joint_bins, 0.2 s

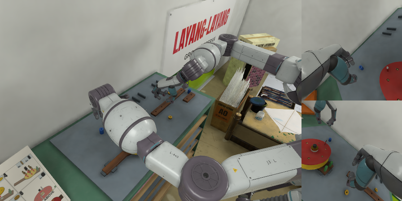R joints 115 33 -89 113 52 -86 84, 720 2 1017, 1 1 -100, 100 -4 1, 14, tips 24 34 133, 26 83 135, 8 54 93. L joints 109 42 -77 69 87 -58 -8, 944 267 1005, -1 0 -100, -84 54 1, 38, tips 22 -29 153, 33 -87 155, 9 -87 155. Torso joints 442. Base. Camera 499 808 1677, 27 -73 -63, -92 -39 7

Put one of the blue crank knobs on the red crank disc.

126 134 128 132 126 129 127 30 128 128 128 128 128 128 128 128 128 126 116 130 112 131 128 116 68 128 123 127 128 129 127 128 131 127 128 128 128 128
